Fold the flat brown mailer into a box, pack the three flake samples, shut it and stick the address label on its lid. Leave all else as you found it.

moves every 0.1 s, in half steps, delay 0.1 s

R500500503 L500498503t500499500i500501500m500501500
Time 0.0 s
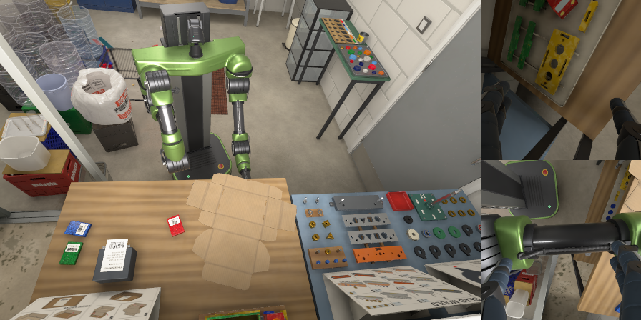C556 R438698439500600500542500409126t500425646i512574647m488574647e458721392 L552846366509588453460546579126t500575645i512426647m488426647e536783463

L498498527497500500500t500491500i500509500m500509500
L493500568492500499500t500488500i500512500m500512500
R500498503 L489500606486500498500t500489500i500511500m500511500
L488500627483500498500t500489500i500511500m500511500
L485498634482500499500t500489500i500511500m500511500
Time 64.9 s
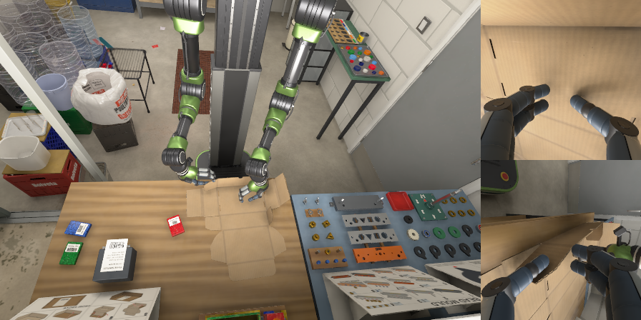C556 R498745381582556508555418515029t500475646i512523647m488520646e470681463 L542758367468593482594534509027t500521645i512477647m488476647e571679454

R573478488 Lt500522504
R575488504m500502500
R575498516t500502499 Lt500522504
R570512530 Lt500523504
R563522540t500502499
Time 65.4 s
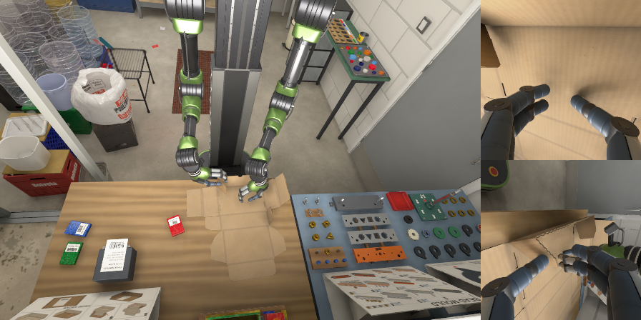C556 R513742382582556508555418515030t500476645i512523647m488523646e468681464 L542758367468593482594534509028t500522645i512477647m488476647e571679454

R552532549 Lt500524504
R540538550500500500500t500501500
R526534541 Lt500525504
R511520522
R494496492t500499501 Lt500525504
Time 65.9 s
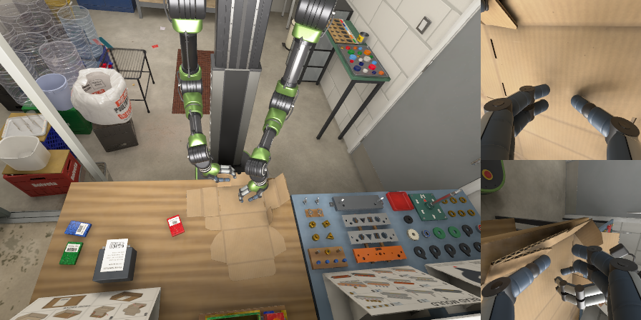C556 R520748391582556507555418515028t500478645i512523647m488523646e466680470 L541758367468593482593534509028t500522645i512477647m488476647e571679454

R478472461 Lt500526504
R458460441t500498501
R439462438
R423476450 Lt500526503
R412492466
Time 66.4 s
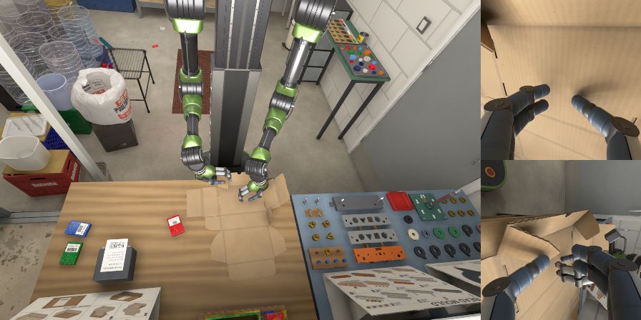C556 R511742382582556507555418515030t500476646i512523647m488523646e469681464 L541758367468593482593534509029t500523645i512477647m488476647e571679454

R417504450503500500500 Lt500527503
R432514419505500504500
R443518388506500505500
R451520372508500507500
R460526367506500505500
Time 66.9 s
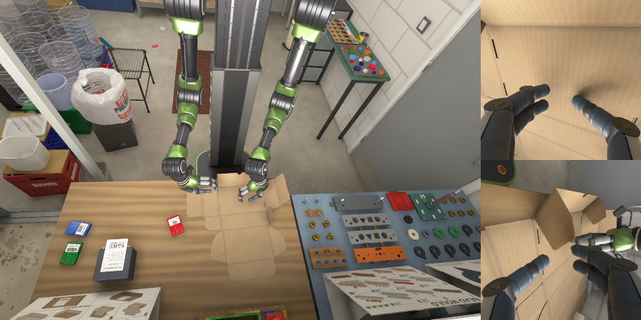C556 R497745365582557509556418513030t500476646i512523647m488523646e468680446 L541758367468593482593534509030t500524645i512477647m488476647e571679454

R472534366504500505500
R482542369
R488546371501500504500
R492536403 Lt500527503
R498520444
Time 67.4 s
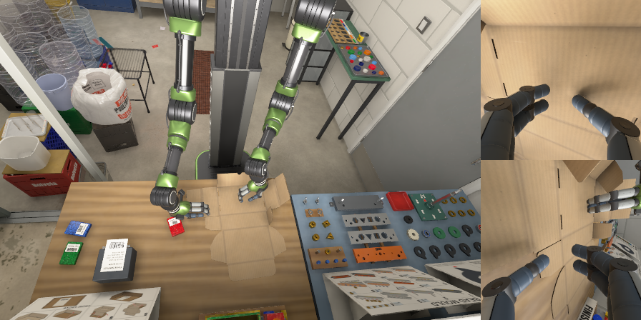C556 R492752339581558511557418512030t500476646i512523647m488523646e465669413 L541758367468593482594534509029t500523645i512477647m488476647e571679454

hold
R502504496
hold
hold
hold
